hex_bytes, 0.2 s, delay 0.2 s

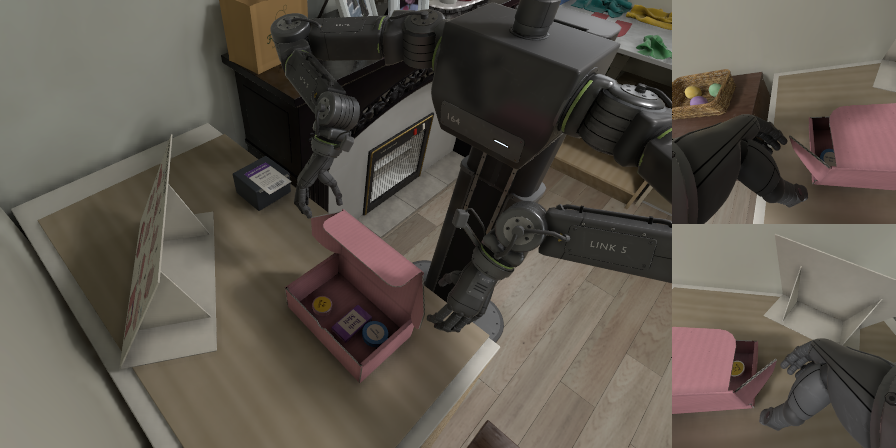R -16 615 620, 35 88 -31, -93 29 -24, 57, tips 13 5 105, 18 74 105, 4 74 105, -10 74 102, -23 73 92. L 193 614 388, -27 88 38, 34 -29 90, 57, tips 12 -5 104, 18 -74 105, 3 -74 105, -11 -75 102, -23 -76 92. Base. Camera 824, 1 73 68, 100 -2 0

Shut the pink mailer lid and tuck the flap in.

8BD7E785C8717F48275CA8017C28018008138008008008008007E68007FA7E47FE8B18188587A27EE7CD6108008318008008008008008008008008278007F4825801800800800
